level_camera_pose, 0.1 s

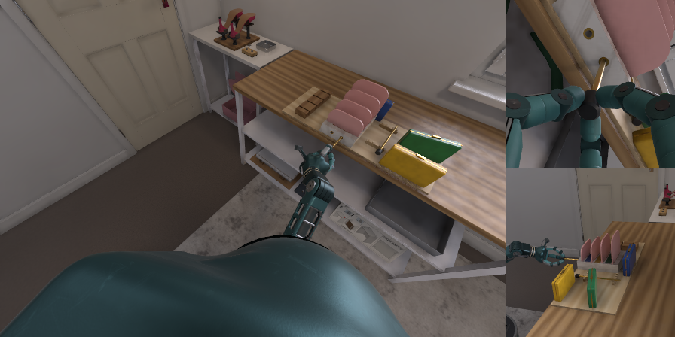R 292 560 461, 63 17 76, 71 -50 -49, 13, tips 0 -15 151, 12 7 151, -14 8 151. Base. Camera 1355, 0 83 56, 100 0 0
R573640365563517576571450451013t500500500i500500500m500500500 B500500500

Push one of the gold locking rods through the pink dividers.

R578640371563515576571450451020t499525484i468482474m532480473
